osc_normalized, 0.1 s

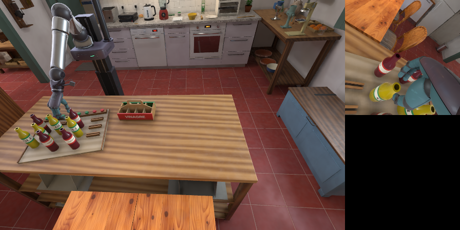R 689 90 215, 0 0 -100, 99 -14 0, 38, tips 15 20 124, 24 73 125, 7 73 125, -10 40 66, -21 39 59. Base. Camera 1362 845 860, -71 -10 -69, -7 100 -7

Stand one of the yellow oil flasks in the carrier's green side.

[0.000, 0.003, -0.002, 0.000, 0.000, 0.000, 0.22, 0.000, 0.000, 0.000, 0.000, 0.000, 0.000, 0.000, 0.000, 0.000, 0.000, 0.000, 0.000, 0.000, 0.000, 0.000, 0.000, 0.000, 0.000]
